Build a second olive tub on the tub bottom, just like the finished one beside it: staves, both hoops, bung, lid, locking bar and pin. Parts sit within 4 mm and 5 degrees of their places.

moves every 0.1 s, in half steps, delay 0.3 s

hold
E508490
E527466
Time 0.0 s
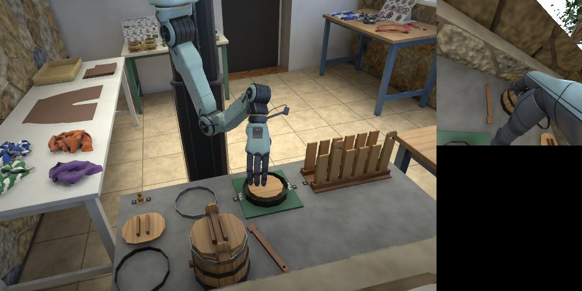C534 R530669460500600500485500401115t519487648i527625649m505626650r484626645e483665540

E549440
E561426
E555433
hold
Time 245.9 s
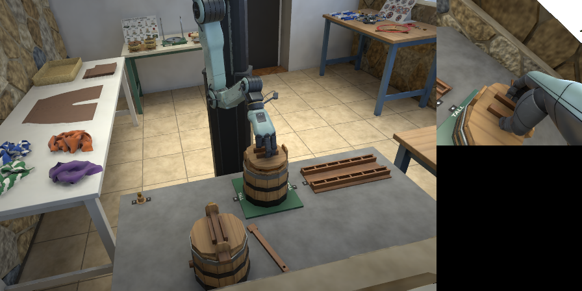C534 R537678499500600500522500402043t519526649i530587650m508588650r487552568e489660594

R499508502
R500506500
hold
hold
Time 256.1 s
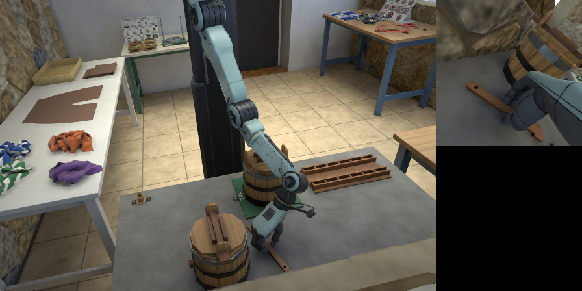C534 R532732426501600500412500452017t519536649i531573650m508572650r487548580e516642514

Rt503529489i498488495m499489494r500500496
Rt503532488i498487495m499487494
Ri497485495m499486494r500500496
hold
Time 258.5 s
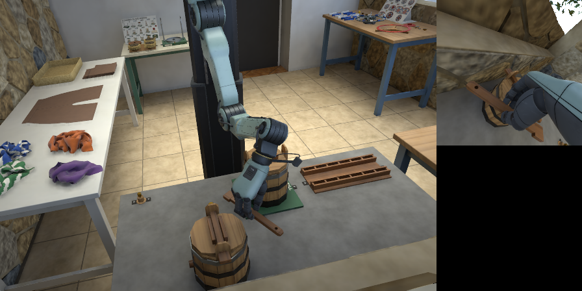C534 R514674419502600506432506427014t519539648i530572650m508572649r487551567e504647516

R458464482503490494500
R478480488503494497500
R493492496
hold
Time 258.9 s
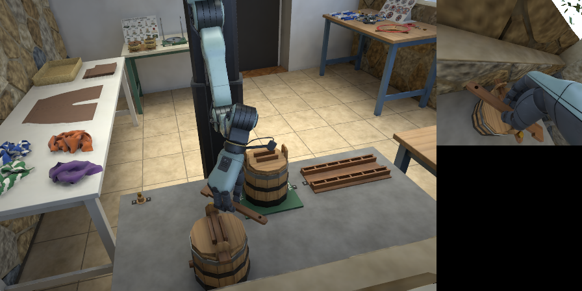C534 R500662413508599510442513420014t519539648i530572650m508572649r487551567e497644509

R500500500
hold
B497500500
B489500502
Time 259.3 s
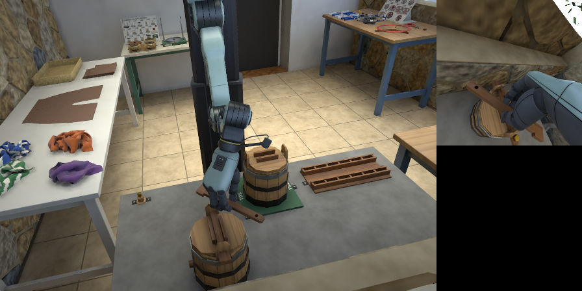C534 R500661413508599511442513419014t519539648i530572650m508572649r487551567e497643508

B477500504
B465500506
R501492510497500500500 B456500508
B450500509
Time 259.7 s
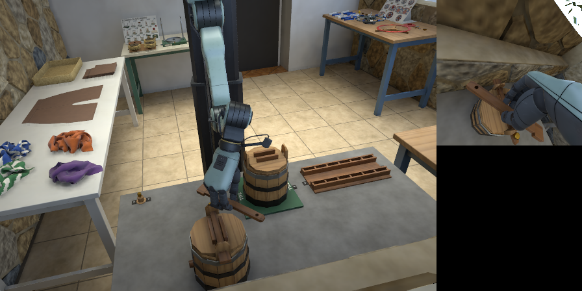C534 R502662419508599511443513419014t519539648i530572650m508572649r487551567e498643513

B447500510
B447500511
B449499511
B455500510
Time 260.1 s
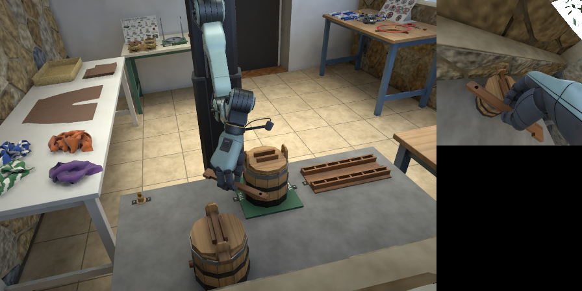C534 R506661444507599510445513417014t519539648i530572650m508572649r487551567e499643535

B463500506
B474500505
B486500504
hold
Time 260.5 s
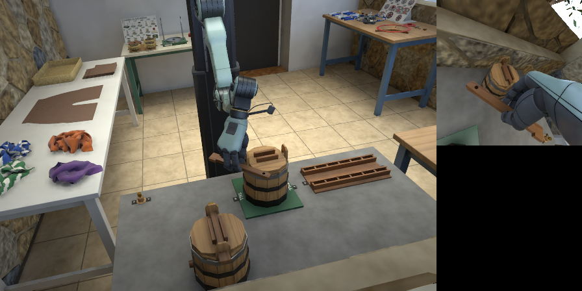C534 R509661462507599510447512416014t519539648i530572650m508572649r487551567e500643556

hold
hold
hold
hold
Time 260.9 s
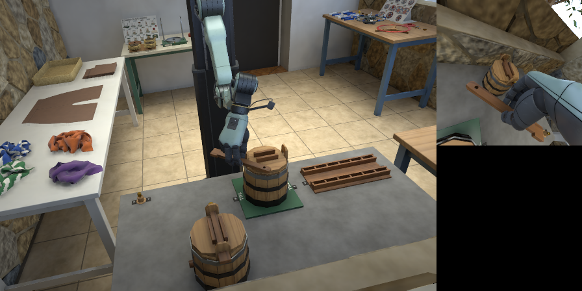C534 R510662465507599510448512415014t519539648i530572650m508572649r487551567e500643560

R492512499500498500500
R484532493498496501500
R470556489496494501500
R458574488494490502500
